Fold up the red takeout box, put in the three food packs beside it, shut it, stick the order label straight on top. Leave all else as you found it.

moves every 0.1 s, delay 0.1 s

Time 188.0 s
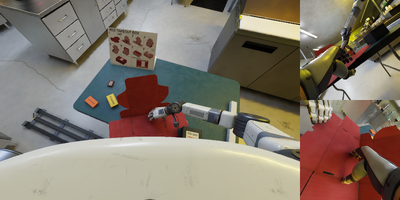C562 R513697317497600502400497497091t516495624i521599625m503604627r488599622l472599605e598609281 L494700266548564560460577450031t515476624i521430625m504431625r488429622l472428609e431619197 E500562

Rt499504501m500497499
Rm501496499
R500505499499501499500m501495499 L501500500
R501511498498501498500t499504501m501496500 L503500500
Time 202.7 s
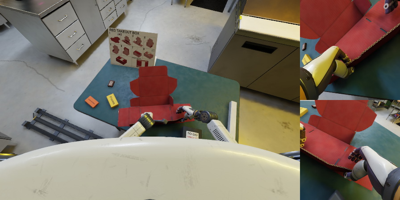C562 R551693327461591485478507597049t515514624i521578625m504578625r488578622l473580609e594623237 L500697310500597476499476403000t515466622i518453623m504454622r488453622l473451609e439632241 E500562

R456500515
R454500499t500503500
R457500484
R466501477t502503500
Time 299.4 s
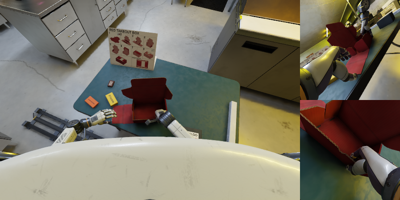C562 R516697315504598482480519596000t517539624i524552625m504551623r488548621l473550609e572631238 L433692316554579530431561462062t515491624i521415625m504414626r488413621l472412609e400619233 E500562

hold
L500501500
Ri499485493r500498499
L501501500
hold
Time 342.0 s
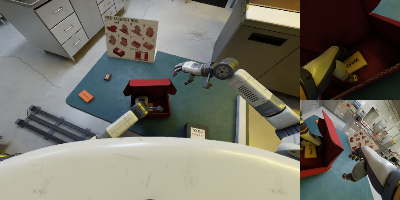C562 R542624351480597516423474559062t515508625i521585626m504585625r487586622l473588609e623593268 L492674330500600500500500400081t515501625i521405626m504405626r487405622l473408608e428629252 E500562

hold
Ll500499500
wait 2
L500488500500501500500l500499500
L500467499500504500500l500498499
L500449497500506500500
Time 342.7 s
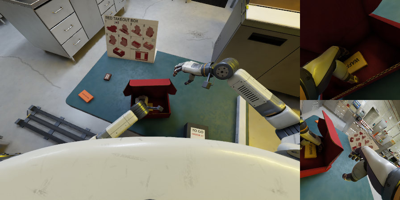C562 R542624351480597516423474559062t515508625i521585626m504585625r487586622l473588609e623593268 L492670330500600500498500400087t515504624i521403626m504403625r487402622l473403606e427629252 E500562

L499441495500507500500e493496514
L495450484500507500500e487496506
L486466468500507500500l499497499e476495490
L474482458500507500500
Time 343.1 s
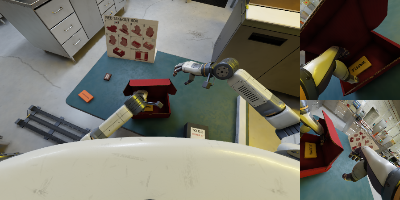C562 R542624351479597516423474559062t515508625i521585626m504585625r487586622l473588609e623593268 L491652326500600500490500400087t515504624i521403626m504402625r487402622l473405607e424628255 E500562

L462491461500507500500
L452496473499507500500
L444498484499507501500
L441500493499507500500
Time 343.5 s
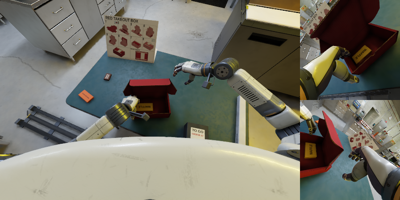C562 R542623351479597516423474559062t515508625i521585626m504585625r487586622l473588609e623593268 L473648313500600500480500402087t515504624i521403626m504402625r487402622l472402606e402620243 E500562

L441500496500507500500e434451484
L441500500500507500500e438443488
L441500506500507500500
L443501515500507500500
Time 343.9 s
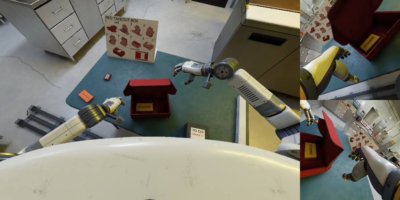C562 R542624351479597516423474559062t515508625i521585626m504585625r487586622l473588609e623593268 L451648312500600500471500404087t515504624i521403626m504402625r487402622l472402606e378600237 E500562

L446503523500506500500
L448504528500506500500
L449503532500506500500
L450503534500507500500
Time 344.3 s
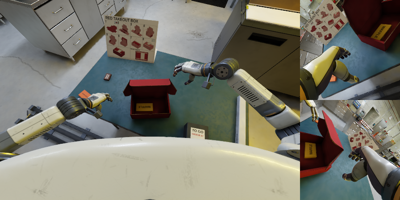C562 R542624351480597516423474559062t515508625i521585626m504585625r487586622l473588609e623593268 L433650320500600500463500407087t515504624i521403626m504402625r487402622l472402606e369586239 E500562

L451503534500507500500
L450504534500507500500
L450504534500506500500
L450503534500506500500
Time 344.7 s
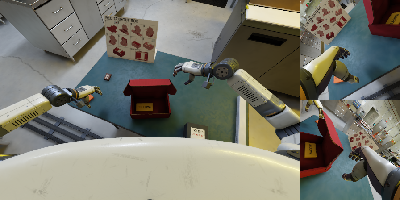C562 R542624351480597516423474559062t515508625i521585626m504585625r487586622l473588609e623593268 L412651335500600500454500411087t515504624i521403626m504402625r487402622l472402606e364574246 E500562

L451503533500507500500
L451505533500507500500
L452508533500507500500
L460519528501507500500
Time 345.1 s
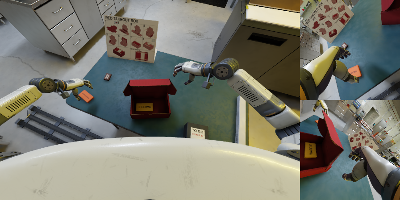C562 R542624351480597516423474559062t515508625i521585626m504585625r487586622l473588609e623593268 L395652346500600499448499415087t515504624i521403626m504402625r487402622l472402606e365576250 E500562

L473535518501508500500
L487539508500507501500
L495526502500504501500
L499508501
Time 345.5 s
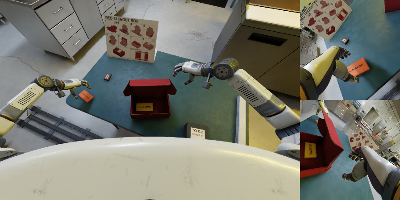C562 R542624351480597516423474559062t515508625i521585626m504585625r487586622l473588609e623593268 L386664352501600499440500420087t515504624i521403626m504402625r487402622l472402606e372588258 E500562

hold
hold
L499514497t500495500i500505500m500506500r500505500l500505502
L498528495t500488500i500511500m500512500r500511500l500510503
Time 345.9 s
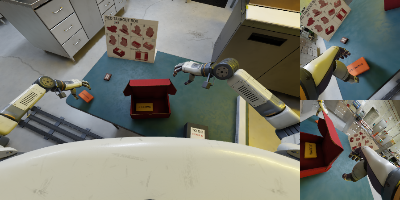C562 R542624351480597516423474559062t515508625i521585626m504585625r487586622l473588609e623593268 L386665352500600500440500420086t515504624i521403626m504403625r487402622l472402606e373589258 E500562

L498534495m500512500r500512500l500510503
L498525498t500489500i500510500m500512500r500512500l500509501
L499513500t500491500i500509500m500505500r500505500l500507501
L500506500t500497500i500504500m500499500r500505500l500505500
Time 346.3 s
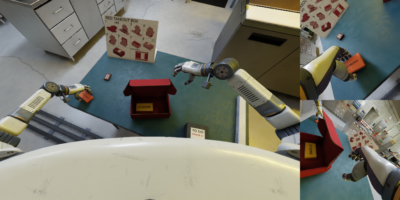C562 R542624351480597516423474559062t515508625i521585626m504585625r487586622l473588609e623593268 L385676351500600500440500420057t515489625i521417626m504417625r487417622l473416609e377595259 E500562

Lt500502500i500504500m500497500
Lt500499500i500501500m500502500r500505500l500503500
Lt500493500i500503500m500505500
Lt500490499i500504499
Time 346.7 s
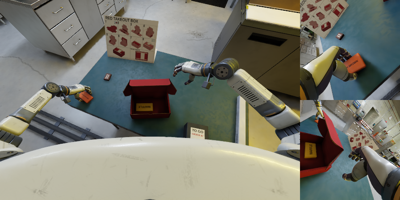C562 R542624351480597516423474559062t515508625i521585626m504585625r487586622l473588609e623593268 L385676351500600500440500420058t515490625i521418626m504417625r487420622l473419609e377595260 E500562

hold
Lt500490499i500506499m500504499l500502500
Lt500490499l500503500
L500497499
L500478499
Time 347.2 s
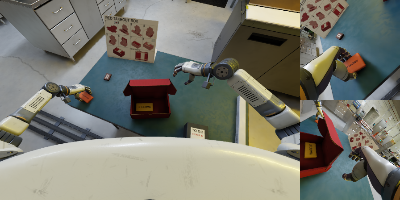C562 R542624351480597516423474559062t515508625i521585626m504585625r487586622l473588609e623593268 L385676351500600500440500420054t516488624i521419625m504419625r487420622l473423609e377595260 E500562

L501455499
L506439497500498500500
L515442492500497500500
L530457484500494500500
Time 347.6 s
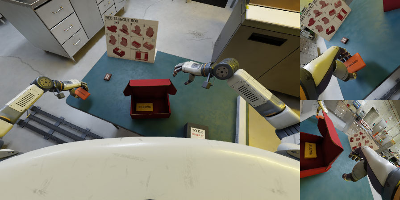C562 R542624351480597516423474559062t515508625i521585626m504585625r487586622l473588609e623593268 L386660350500600500441500419054t516488624i521419625m504419625r487420622l473423609e372587256 E500562

L544475477500491500500
L554490471499489499500
L558496470499489499500
L558498470500489499500
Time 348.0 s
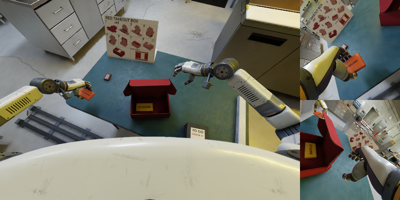C562 R542624351480597516423474559062t515508625i521585626m504585625r487586622l473588609e623593268 L405651340499600499452499412054t516488624i521419625m504419625r487420622l473423609e365575248 E500562

L558499470500489499500
L556498470500488499500
L556498470500488499500
L555498471500488500500
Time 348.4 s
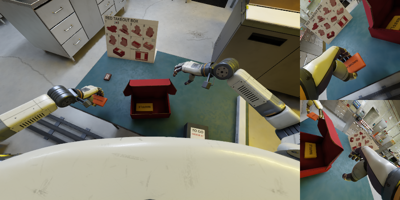C562 R542624351480597516423474559062t515508625i521585626m504585625r487586622l473588609e623593268 L427650328500600500465500406054t516488624i521419625m504419625r487420622l473423609e367582244 E500562

L555499471500488500500
L556499472500488500500
L557499473500489500500
L559498479500489500500t499490499e549556501
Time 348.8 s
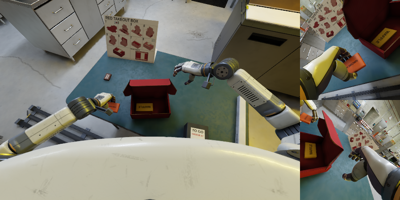C562 R542624351480597516423474559062t515508625i521585626m504585625r487586622l473588609e623593268 L446650319501600500479500402054t516488624i521419625m504419625r487420622l473423609e375596241 E500562

L561498484500488500500e559556507
L562498493500488501500e567553513
L563499500500489501500e573546517
L562500511500490500500e573536524
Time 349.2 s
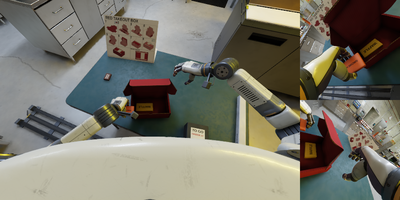C562 R542624351480597516423474559062t515508625i521585626m504585625r487586622l473588609e623593268 L471649314500600500496500400054t515488624i521419625m504419625r487420622l473423609e403621244 E500562

L557501521500492500500
L546504535499495500500
L535506544
L520504534
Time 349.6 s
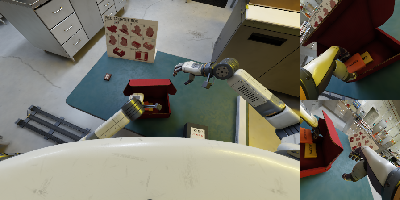C562 R542624351480597516423474559062t515508625i521585626m504585625r487586622l473588609e623593268 L490650326500600499504499400054t515488624i521419625m504419625r487420622l473423609e425628256 E500562

L508501517
hold
hold
L500500499501500500500
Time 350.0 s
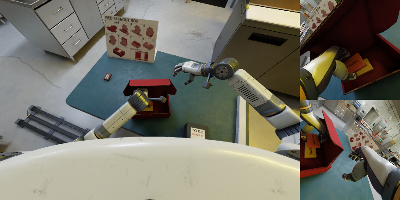C562 R542624351480597516423474559062t515508625i521585626m504585625r487586622l473588609e623593268 L492650330500600499504499400054t515488624i521419625m504419625r487420622l473423609e428628259 E500562

hold
hold
hold
L500519500500501500500
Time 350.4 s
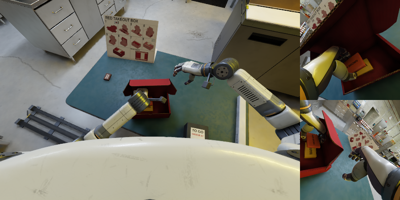C562 R542624351480597516423474559062t515508625i521585626m504585625r487586622l473588609e623593268 L492651330500600500504500400054t515488624i521419625m504419625r487420622l473423609e428628259 E500562

L500538500500503500500
L500546500
L500537501e494500493
L499527500
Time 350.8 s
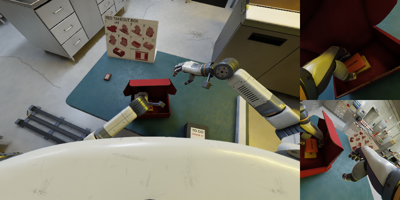C562 R542624351480597516423474559062t515508625i521585626m504585625r487586622l473588609e623593268 L492663330500600500501500400054t515488624i521419625m504419625r487420622l473423609e426628256 E500562

L498520499
L499511499
hold
hold
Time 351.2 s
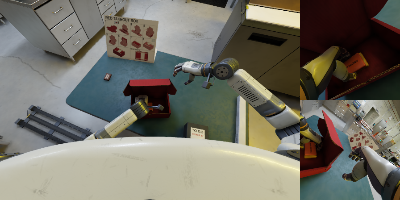C562 R542624351480597516423474559062t515508625i521585626m504585625r487586622l473588609e623593268 L492670330500600500501500400054t515488624i521419625m504420625r487420622l473423609e425628255 E500562

Lt499492499i500504500m500503500
Lt500497500i500501500m500501500r500501500
Lt500501500i500499500m500499500r500499500l500499500
Lt500503500i500497500m500496500r500496500l500496500
Lt500505500i500495500m500494500r500494500l500494500
Lt500517500i500484500m500484500r500483500l500483497
Lt500515500i500486500m500485500r500484500l500483497
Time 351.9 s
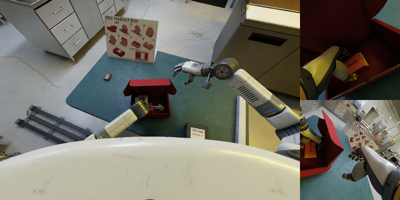C562 R542624351480597516423474559062t515508625i521585626m504585625r487586622l473588609e623593268 L492670330500600500501500400069t515496625i521412625m504412625r487413622l473415609e426628255 E500562

Li500489500r501487499
Lt500502500
Ll500497499
hold
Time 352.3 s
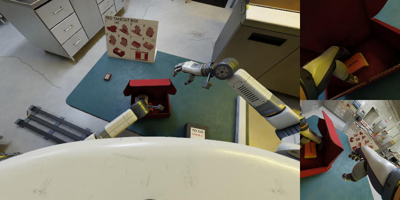C562 R542624351480597516423474559062t515508625i521585626m504585625r487586622l473588609e623593268 L492670330500600500501500400090t515506624i521401625m504401625r488400621l473402606e426628255 E500562

hold
L500496500
L500477499500501500500
L499456497
L495447487500502500500
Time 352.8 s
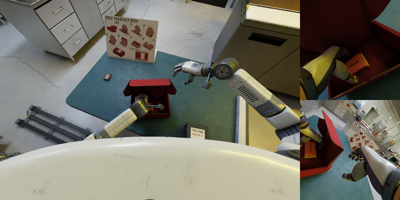C562 R542624351480597516423474559062t515508625i521585626m504585625r487586622l473588609e623593268 L492665330500600500500500400089t515505625i521401625m504401625r488400621l473401605e425628255 E500562

L489454474500503500500e486497497
L478471463e472495483
L467484458500503500500
L453494467
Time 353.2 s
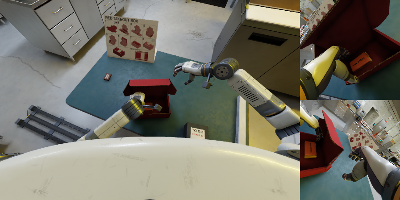C562 R542624351479597516423474559062t515508625i521585626m504585625r487586622l473588609e623593268 L484649318500600500497500400089t515505625i521401625m504401625r488400621l473401605e416626250 E500562

L444498480499502500500
L438499491499502500500
L437500496499503500500e435458481
L439500506500503500500e440454489
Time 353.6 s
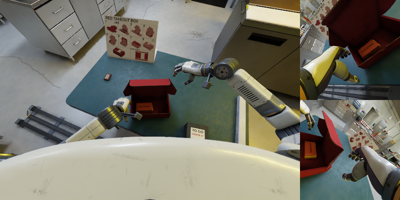C562 R542624351479597516423474559062t515508625i521585626m504585625r487586622l473588609e623593268 L463648312500600500494500400089t515505625i521401625m504401625r488400621l473401605e394615240 E500562

L443500518e450455497
L454501534500502500500
L464502548500502500500
L473503557500503500500
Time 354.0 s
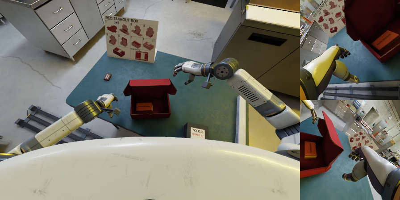C562 R542624351480597516423474559062t515508625i521585626m504585625r487586622l473588609e623593268 L444649323500600500491500400089t515505625i521401625m504401625r488400621l473401605e380602242 E500562

L477503561
L479503560500502500500
L479503560500502500500
L479503559501502500500
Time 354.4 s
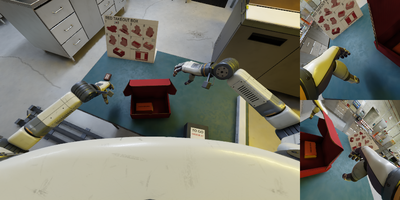C562 R542624351480597516423474559062t515508625i521585626m504585625r487586622l473588609e623593268 L435650345501600499488499401089t515505625i521401625m504401625r488400621l473401605e382602255 E500562

L479503559501502501500
L479503560501502501500
L479503560500502500500
L479503560500502500500
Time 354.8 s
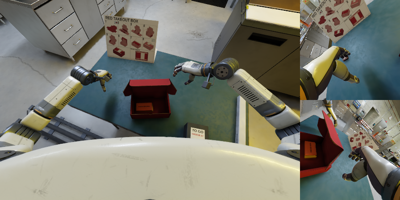C562 R542624351480597516423474559062t515508625i521585626m504585625r487586622l473588609e623593268 L427651368500600499485499401089t515505625i521401625m504401625r488400621l473401605e387602269 E500562

L479504560501502500500
L479505559501502500500
L480510556501502500500
L484526543501503500500
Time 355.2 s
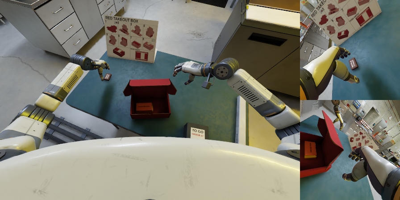C562 R542624351480597516423474559062t515508625i521585626m504585625r487586622l473588609e623593268 L419653390501600499482499402089t515505625i521401625m504401625r488400621l473401605e397599287 E500562

L491541526
L496536510
hold
L499504499501500501500
